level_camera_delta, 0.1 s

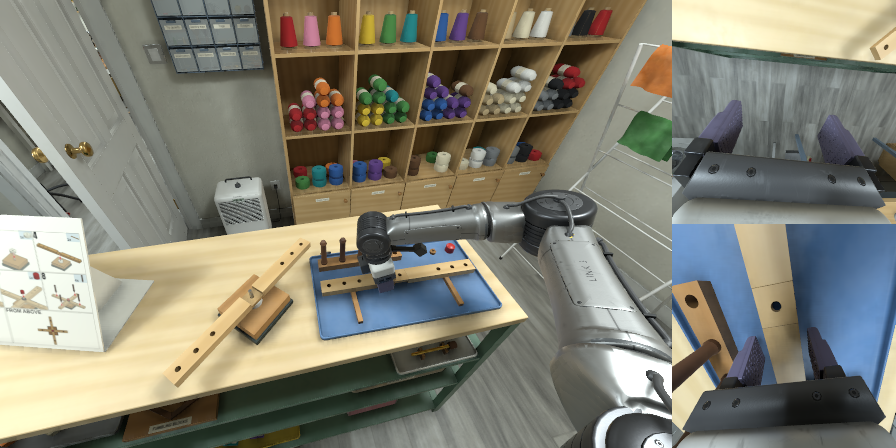R 121 576 426, 23 97 4, 18 0 -98, 54. L -504 364 13, -3 96 28, 99 -1 13, 94. Base. Camera 1470, 0 67 74, 100 0 0

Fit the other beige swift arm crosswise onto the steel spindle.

R500500500500500500460 B500500500
